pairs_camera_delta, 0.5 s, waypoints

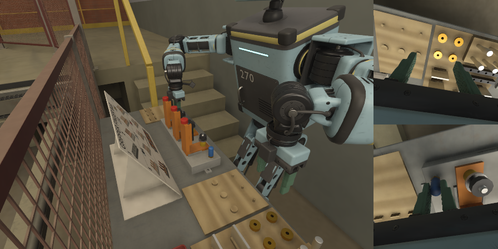R -47 -73 1037, 5 85 52, 40 46 -79, 18. L 216 134 502, 6 85 53, 40 47 -79, 70. Base. Camera 546, -4 -85 -52

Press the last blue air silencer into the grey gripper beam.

R: position x=+0 y=-1 z=-2 rotation rx=-0.1 ry=+0.0 rz=+0.1 grip=-18 | L: position x=+0 y=+0 z=+0 | base forward=+0 left=+0 turn_left=+0.0
